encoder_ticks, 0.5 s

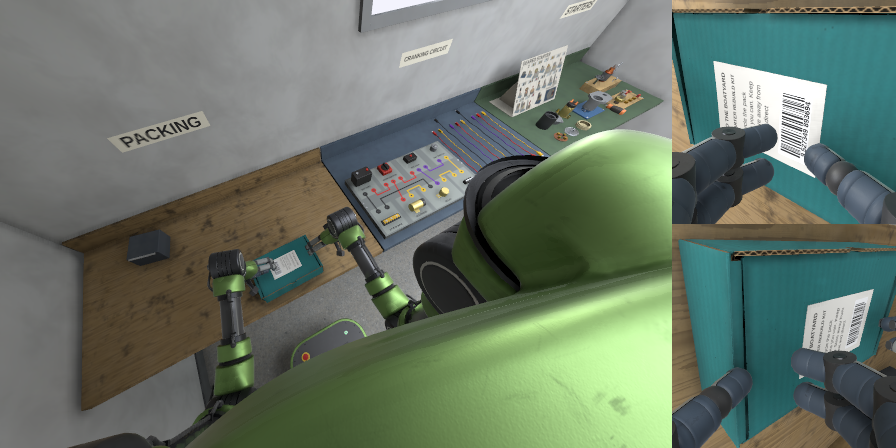R joints -1 -11 113 2 -87 -90, 437 -117 118, 16 67 -73, -18 74 64, 24, tips 0 -28 149, 12 13 146, -12 13 147. L joints -16 -6 110 -7 -97 -73, 446 58 119, 13 -57 -81, 6 82 -57, 17, tips 0 21 148, 12 -13 147, -12 -13 147. Torso joints 780. Base. Camera 92 -31 919, 44 -24 -87, -48 -88 0
2032,1917,3330,2065,1057,1021,24,0,-28,149,12,13,146,-12,13,147,1868,1985,3294,1966,940,1212,17,0,21,148,12,-13,147,-12,-13,147,780,0,0,2048

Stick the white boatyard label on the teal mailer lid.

2085,1911,3407,2075,1001,972,22,0,-21,146,12,20,147,-12,20,147,1965,1934,3405,1990,933,1116,20,0,21,145,12,-20,147,-12,-20,147,781,0,0,2048
